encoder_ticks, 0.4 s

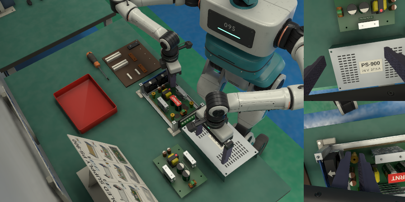R joints 93 47 -98 134 -92 84 118, 312 -158 49, 0 0 -100, 52 85 0, 16. L joints 112 34 -105 84 -72 90 -148, 519 191 167, 0 0 -100, -26 -97 0, 128. Torso joints 303. Base. Camera 1035 475 1267, -40 -43 -81, -65 75 -8
3104,2586,937,3571,998,3009,3392,16,3319,2435,853,3001,1227,3067,369,128,303,0,0,2048

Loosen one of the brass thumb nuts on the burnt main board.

3116,2585,920,3575,994,2998,2782,0,3317,2436,852,3003,1226,3064,370,128,305,0,0,2048
